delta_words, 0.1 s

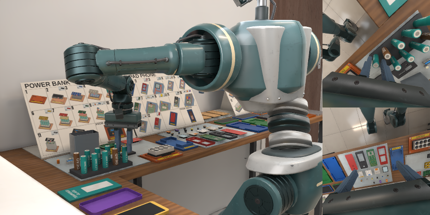R 197 186 1446, 0 100 0, -76 0 -65, 110. L -129 342 1173, 0 100 1, -97 -1 26, 26. Base. Camera 402, 0 17 98, 100 2 0

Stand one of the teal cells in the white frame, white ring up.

R right 0 L right 0 close 26 B500500500
